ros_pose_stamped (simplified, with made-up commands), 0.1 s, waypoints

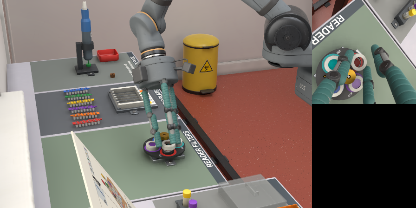R 509 -32 61, -1 58 -81, -2 81 58, 40. Camera 824 927 643, -25 -86 -43, -96 28 0
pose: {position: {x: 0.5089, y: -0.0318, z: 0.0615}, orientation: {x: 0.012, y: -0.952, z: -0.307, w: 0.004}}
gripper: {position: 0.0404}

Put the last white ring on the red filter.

pose: {position: {x: 0.5087, y: -0.0347, z: 0.0526}, orientation: {x: 0.012, y: -0.952, z: -0.307, w: 0.004}}
gripper: {position: 0.0369}
